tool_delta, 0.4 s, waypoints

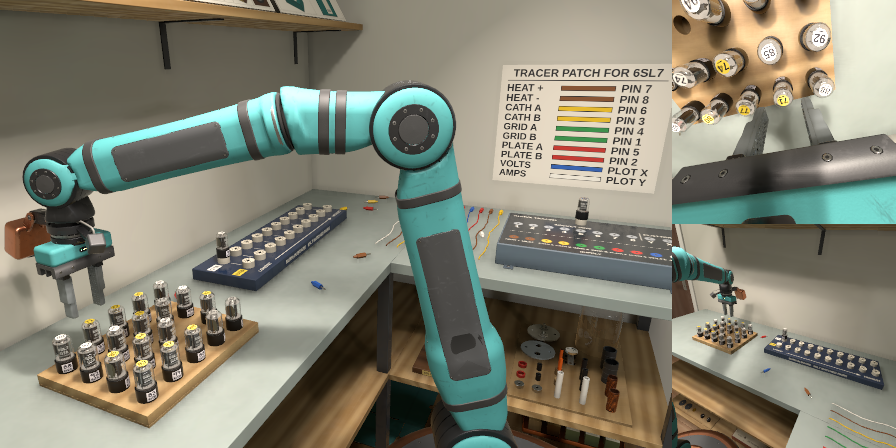R -439 398 751, -1 100 -1, -45 -1 -89, 42. Base. Camera 514, 0 33 95, 100 2 0

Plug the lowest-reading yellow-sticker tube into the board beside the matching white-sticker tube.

R501499554501501500500 B500500500
